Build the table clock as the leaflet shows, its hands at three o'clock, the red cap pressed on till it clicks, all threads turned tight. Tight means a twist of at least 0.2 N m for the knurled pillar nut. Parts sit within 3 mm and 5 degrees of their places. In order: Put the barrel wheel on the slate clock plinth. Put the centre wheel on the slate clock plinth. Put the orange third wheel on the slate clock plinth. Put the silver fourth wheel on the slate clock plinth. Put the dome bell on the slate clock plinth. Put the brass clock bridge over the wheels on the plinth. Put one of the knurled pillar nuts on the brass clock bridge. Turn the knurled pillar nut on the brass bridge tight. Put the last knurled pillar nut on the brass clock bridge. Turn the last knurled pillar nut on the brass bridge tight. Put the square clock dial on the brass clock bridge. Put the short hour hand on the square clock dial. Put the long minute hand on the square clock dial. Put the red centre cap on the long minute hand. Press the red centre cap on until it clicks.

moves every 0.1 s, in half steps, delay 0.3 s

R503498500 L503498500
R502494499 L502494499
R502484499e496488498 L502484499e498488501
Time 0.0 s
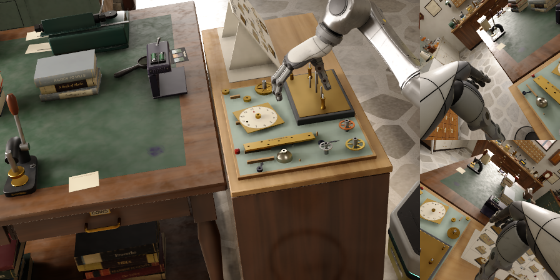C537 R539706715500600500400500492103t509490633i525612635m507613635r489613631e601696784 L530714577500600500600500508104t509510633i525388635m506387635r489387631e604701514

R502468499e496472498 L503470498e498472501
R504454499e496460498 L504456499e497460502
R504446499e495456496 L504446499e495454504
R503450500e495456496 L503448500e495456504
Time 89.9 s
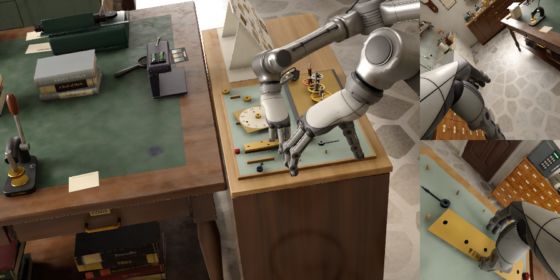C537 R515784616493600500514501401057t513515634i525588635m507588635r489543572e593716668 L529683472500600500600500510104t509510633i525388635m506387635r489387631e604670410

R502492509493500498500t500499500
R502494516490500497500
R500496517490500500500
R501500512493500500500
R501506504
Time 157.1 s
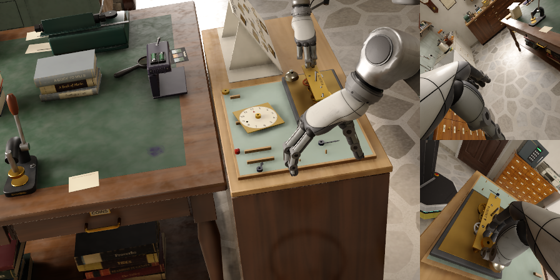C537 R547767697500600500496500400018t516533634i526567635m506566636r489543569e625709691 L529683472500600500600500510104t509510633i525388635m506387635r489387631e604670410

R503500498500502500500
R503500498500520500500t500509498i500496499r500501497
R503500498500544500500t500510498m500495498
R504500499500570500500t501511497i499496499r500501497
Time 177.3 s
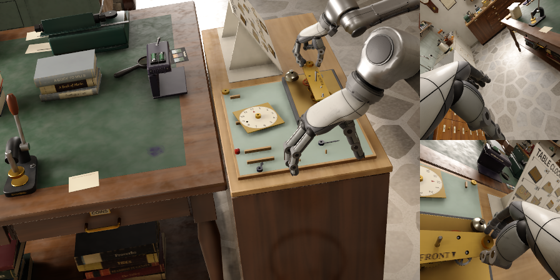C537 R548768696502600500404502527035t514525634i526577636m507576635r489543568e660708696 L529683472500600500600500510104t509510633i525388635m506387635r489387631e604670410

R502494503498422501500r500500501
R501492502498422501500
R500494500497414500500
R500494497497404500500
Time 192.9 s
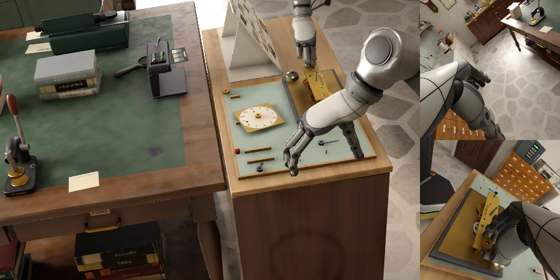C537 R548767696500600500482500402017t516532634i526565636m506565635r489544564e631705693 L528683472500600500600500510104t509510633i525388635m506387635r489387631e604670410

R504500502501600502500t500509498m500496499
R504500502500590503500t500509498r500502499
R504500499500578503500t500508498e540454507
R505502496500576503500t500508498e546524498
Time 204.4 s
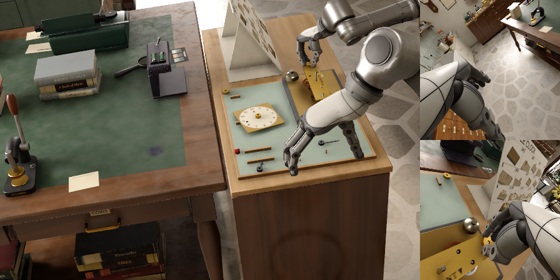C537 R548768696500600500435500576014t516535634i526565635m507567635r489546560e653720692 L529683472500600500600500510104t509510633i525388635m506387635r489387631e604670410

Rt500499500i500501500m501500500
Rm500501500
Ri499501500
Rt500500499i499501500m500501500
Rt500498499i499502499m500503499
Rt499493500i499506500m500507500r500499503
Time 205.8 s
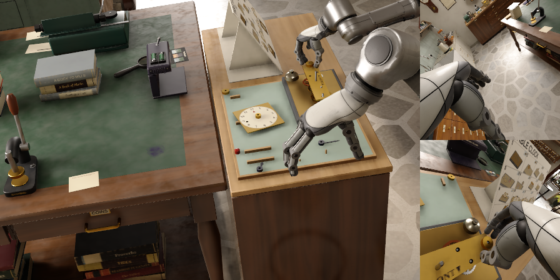C537 R548767696500600501423500564033t515526634i526576635m507576635r489544571e656717693 L528683472500600500600500510104t509510633i525388635m506387635r489387631e604670410

R503496500498444501500
R502496499498468501500
R502498499
hold
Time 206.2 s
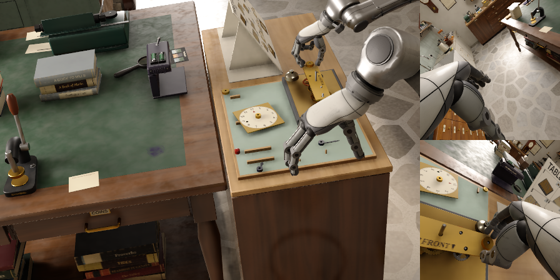C537 R548767696501600500401501515032t515526634i526576635m507575635r489544571e660701698 L529683472500600500600500510104t509510633i525388635m506387635r489387631e604670410

hold
Rt500501500i500499500m500498500
Rt501504500i500496500m500495500
Rm500495500
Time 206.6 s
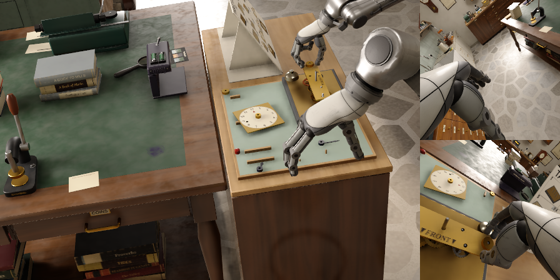C537 R548767696500600500401500511032t515526634i526576635m507575635r489544571e660700698 L529683472500600500600500510104t509510633i525388635m506387635r489387631e604670410

Rt501504500i500496500m500495500
Rt500503500i500496500m500495500
Rt500503500i500496500m500495500
Rt500503500i500496500m500499499
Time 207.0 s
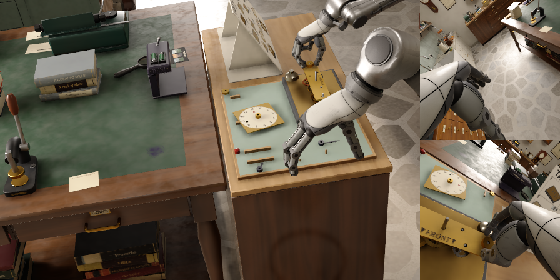C537 R548768696500600500401500511024t515530634i526571635m507570635r489544571e660700698 L529683472500600500600500510104t509510633i525388635m506387635r489387631e604670410

Rt500499500i500496500m500500499
Ri500496500
Rt501508498i499497499m500495498
Rt502523493i498490497m499488496r500500497
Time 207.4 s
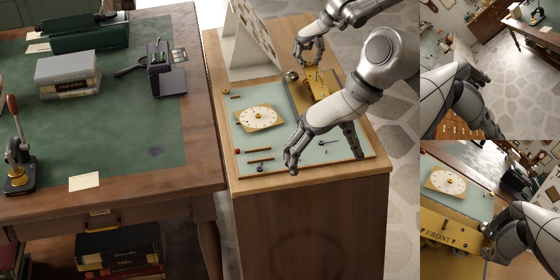C537 R548767696500600500401500511020t515531634i526567636m507568635r489544571e660700698 L529683472500600500600500510104t509510633i525388635m506387635r489387631e604670410

Rt502525492i498489496m499487495
Rt502526490i498488495m499487494r500500497
Rt503529488i497486494m500485493r500500497
Rt503533486i497484494m500483492r500500497
Rt504536483i497482493m499482491r500500497
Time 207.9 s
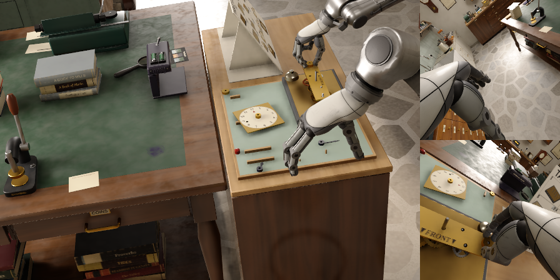C537 R548768696500600500401500511015t516534634i526565635m506566635r489544568e660700698 L529683472500600500600500510104t509510633i525388635m506387635r489387631e604670410

Rt504538482i497481492m498481490r500500497
R502496499500502500500t504538482r500501497
R502496499500516500500t504537482r500501497
R500496500500532500500t504537482i496484493
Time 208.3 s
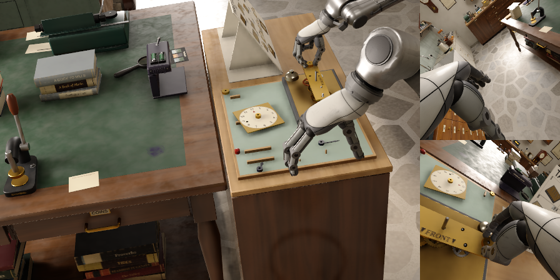C537 R548768696500600500401500510014t516535633i526564635m505566635r489544565e660700698 L529683472500600500600500510104t509510633i525388635m506387635r489387631e604670410

R501496502500548500500t503537482r500501498
R502496503503560500500t503536482m502480490
R502496503503566500500t503535483i497486494m502479490r500501499
R504496505500564500500t502534484m500477489r499501499
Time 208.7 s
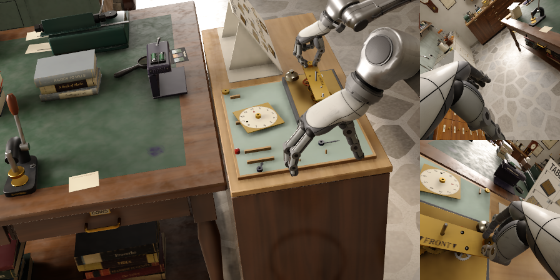C537 R548768695500600499405500532012t516537633i526562634m504567635r489545561e660707697 L529683472500600500600500510104t509510633i525388635m506387635r489387631e604670410

R504498502500554500500t503535483
R504498502502540499500t503536483i497487495e467522489
R505498504502522499500t503536483
Rt503536483m494476488
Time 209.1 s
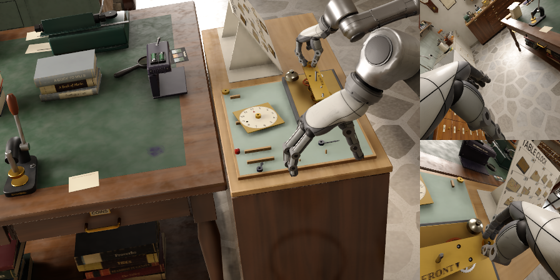C537 R547767696499600499428500570013t516536633i526562634m511569636r489546560e655719693 L528683472500600500600500510104t509510633i525388635m506387635r489387631e604670410

R509498506t503534483i498491496m494475487
Rt502533484
Rt503530485i498491497m499474488
Rt502518493i499495498m494485495
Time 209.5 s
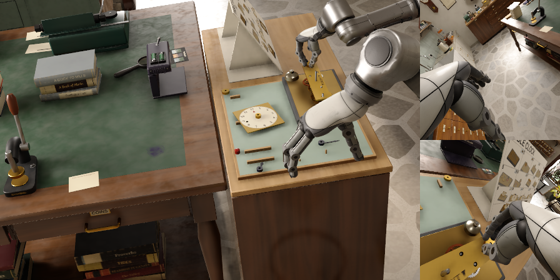C537 R546767695499600500435500576002t518543631i524555631m506570637r488546560e653720692 L528683472500600500600500510104t509510633i525388635m506387635r489387631e605670410

Rt500502499i500500499m497499500
Rt500499499i500501499m501501500
R512506509500502497500i500501500m500501500
Rt500499500i500501500
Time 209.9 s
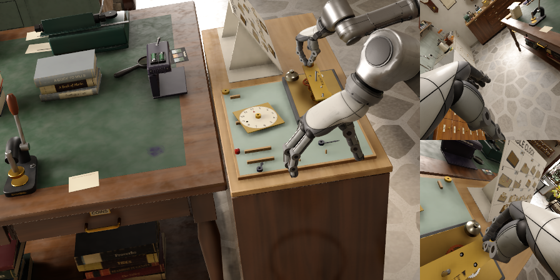C537 R546766695499600500435499576003t518543632i524554631m507570637r488546560e653720692 L528683472500600500600500510104t509510633i525388635m506387635r489387631e605670410

Rt500498500i500502500m500500499
Rt499495501i500506501m500504500
Rt498486502i500516503m500506498r500498505
Rt497483503i501522505m499505499
Rt498488502i501526505m499500499r500500507
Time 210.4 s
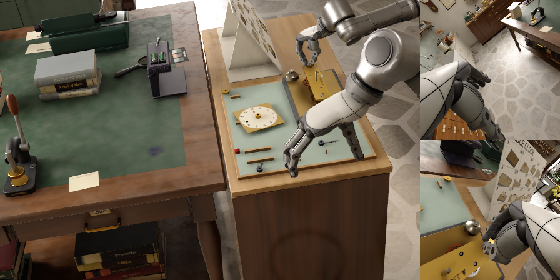C537 R547767695499600499436500576007t517541631i524556630m508574637r488546560e653720692 L528683472500600500600500510104t509510633i525388635m506387635r489387631e604670410

Rt499496501i501528506r501499506
Rr501499505
Ri500498500m500499500r501499503
Ri500491499
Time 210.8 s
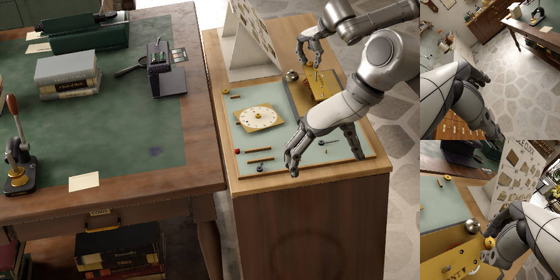C537 R548767696500600500436500577037t514525634i525580635m507577635r489545568e653720692 L529683472500600500600500509104t509510633i525388635m506387635r489387631e604670410

Ri500491499r500500501
hold
Ri500498500
R503498500500492500500
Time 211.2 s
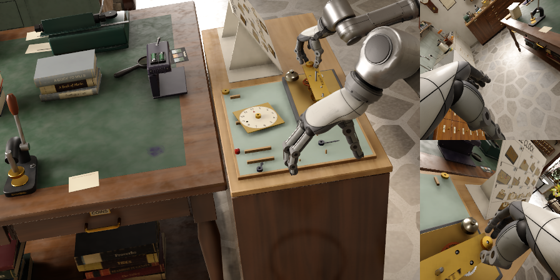C537 R548767696500600500436500577034t515526634i525577635m507576635r490544571e653720692 L528683472500600500600500510104t509510633i525388635m506387635r489387631e604670411

R502498499500478500500
R502496499500464500500
R502496499500448500500
R503498498500444500500
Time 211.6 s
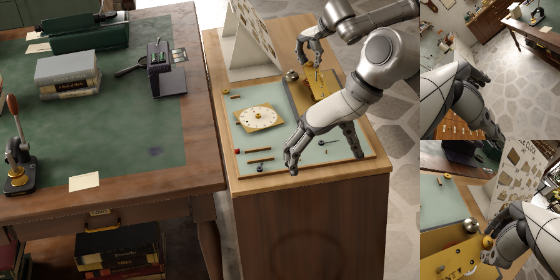C537 R548768696500600500430500572033t515526634i525575635m507576635r489544571e654718693 L528683472500600500600500510104t509510633i525388635m506387635r489387631e604670410

R503496500500452503500
R503496500500468503500
R502498499498486501500
R502500499
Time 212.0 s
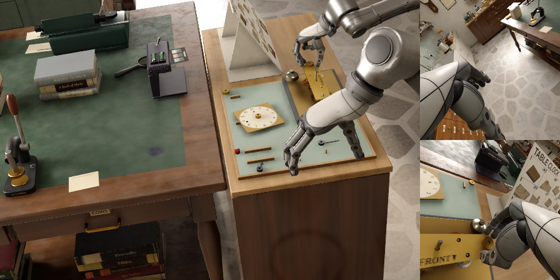C537 R548768696501600500408500540033t515526634i525575635m507576635r489544571e659710696 L529683472500600500600500510104t509510633i525388635m506387635r489387631e604670410

hold
hold
Rm500499500
Rt500503500i500496500m500495500
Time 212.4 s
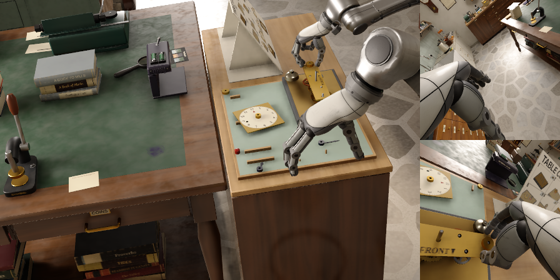C537 R547768696500600500406500535033t515526634i525575635m507576635r489544571e660708696 L529683472500600500600500510104t509510633i525388635m506387635r489387631e604670410

hold
Rt500503500i500496500m500495500
Rt500503500i500496500m500495500
Ri500496500m500495500
Rt500503500i500496500m500495500
Rt500503500i500496500m500500499
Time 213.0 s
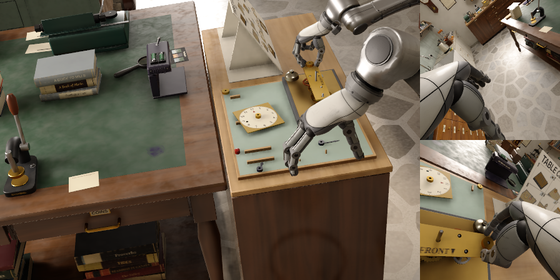C537 R547768696500600500406500535025t515529634i525571635m507570635r489544571e660708696 L529683472500600500600500510104t509510633i525388635m506387635r489387631e604670410

Rt501503500i500496500m500500499
Rt500499500i500495500
Rt501512497i499495498m500492498r500500499
Rt503527490i498488495m499485494r500500497
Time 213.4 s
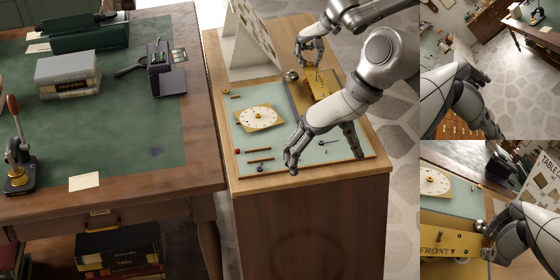C537 R547768696500600500406500535019t515531634i526566635m507568635r489544571e660708696 L529683472500600500600500510104t509510633i525388635m506387635r489387631e604670410

R503498498t503529489i497487494m499485494
Rt503528490r500500497
Rt502527490i498487495r500500497
Rt502527490m500485494r500500497
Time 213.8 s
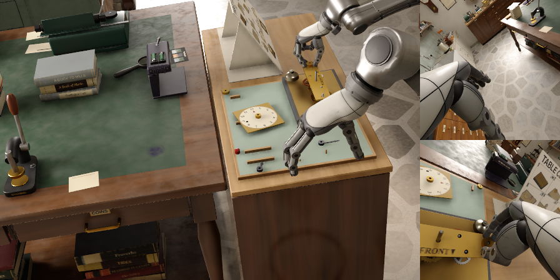C537 R547768696500600500406500535015t516534633i526564635m506566635r489544569e660708696 L529683472500600500600500510104t509510633i525388635m506387635r489387631e604670410

Rt502527489r500500497
Rt502527489r500501497
Rt503531487i497485494m499483492r500501497
R502496499500504500500t504536484i496482493m498480490r500501497
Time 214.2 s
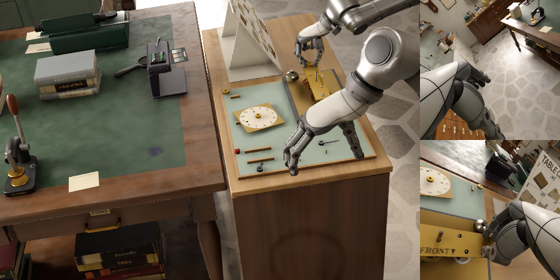C537 R547768696500600500406500535015t516534634i526564635m507566635r490544565e660708696 L529683472500600500600500510104t509510633i525388635m506387635r489387631e604670410

R502496499500514500500t504538482i496481492m498479489
R503498498500524500500t504538482r499501498
R504496499500534500500t504537482m502480490
R502496499500542500500t504537483m503483492r500501499e477530489
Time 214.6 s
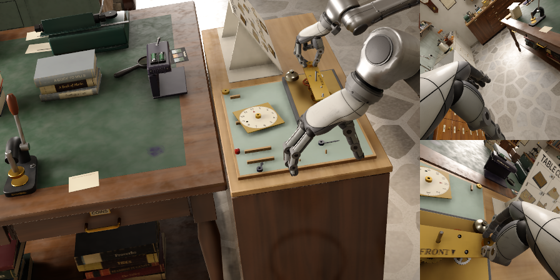C537 R547768696500600500408500539013t516534634i526563635m504565635r489545561e660710696 L529683472500600500600500510104t509510633i525388635m506387635r489387631e604670410

R500496497502544499500t503536482r500501500
R501496494502540499500t504537482
R502498496500532500500t504537482m499482490
R502498499500522500500t503537483
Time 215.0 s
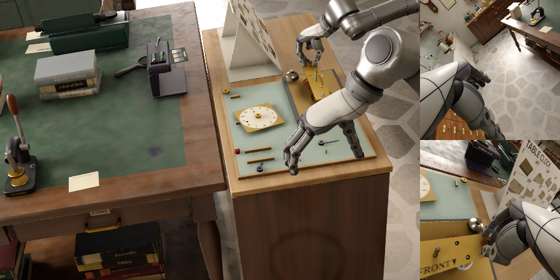C537 R548768697500600500423500564013t516535633i527564635m506564635r489546560e656716694 L529683473500600500600500510104t509510633i525388635m506387635r489387631e604670410

R502498499500512500500t503536483m500480490
Rt503537482
Rt503537482
Rt503537482
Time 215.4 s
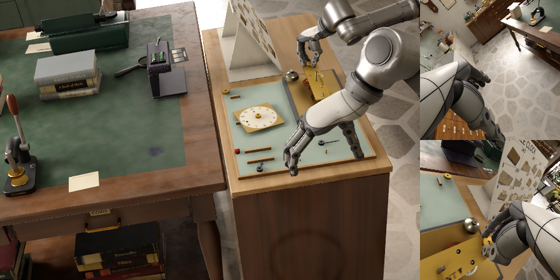C537 R548768696500600500435500576013t516535633i527563635m506566635r489547560e653720692 L529683472500600500600500510104t509510633i525388635m506387635r489387631e604670410

Rt501522492i497490496m497488495
Rt500502500i500499500m499499500
Rt500499500i500501500m500501500
hold
Ri499501500m501500500
Rt500500499i499501500m501500500
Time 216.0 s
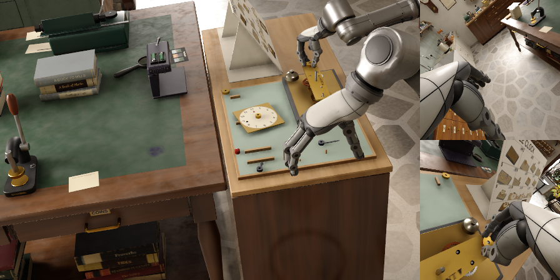C537 R548768696500600500436500576016t516533634i528564635m508567636r489547560e653720692 L529683472500600500600500510104t509510633i525388635m506387635r489387631e604670410

Rt499497499i500504499m501504499
Rt499493500i500509500m499508499r500498505
Rt499493501i499511500m498509499
Rt499496501i498507501m498504500r500499506
Rt500500501i498501500m499500500r500499506
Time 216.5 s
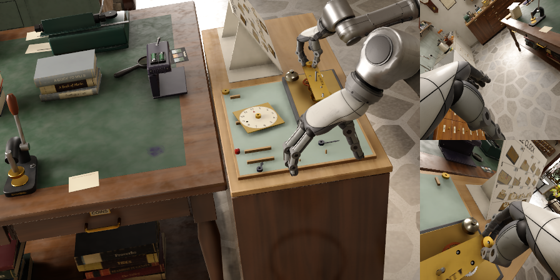C537 R547768696500600500436500577022t515531633i528568635m510571635r489547560e653720692 L529683472500600500600500510104t509510633i525388635m506387635r489387631e604670410

Rm499498500
Rt500501500r500499504
hold
hold
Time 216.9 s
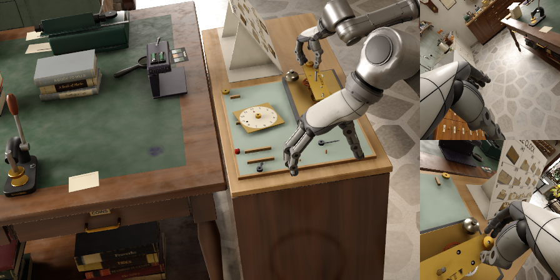C537 R547768696500600500436500577034t514526634i526576635m507576635r489544569e653720692 L529683472500600500600500510104t509510633i525388635m506387635r489387631e604670410

R502480499
R502464499
R503460498
R503466498
